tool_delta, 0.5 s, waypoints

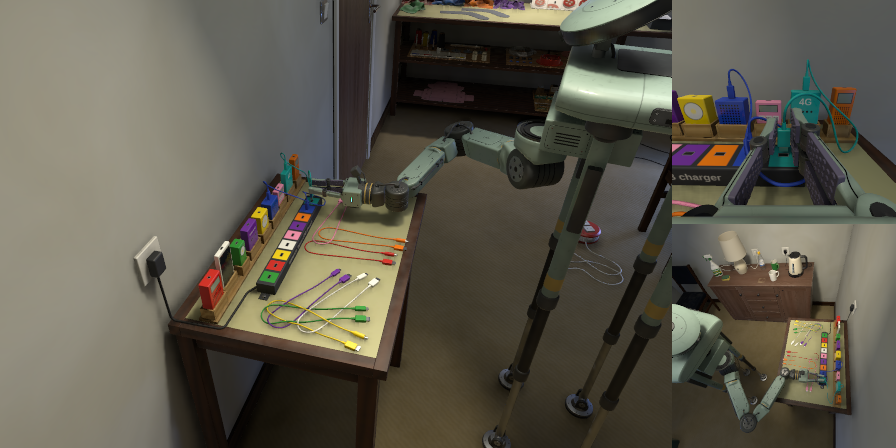R -62 793 1286, -97 4 25, 25 0 97, 16. Base. Camera 872, 0 58 81, 100 0 0

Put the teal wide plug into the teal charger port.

R486499500500500499484 B500500500
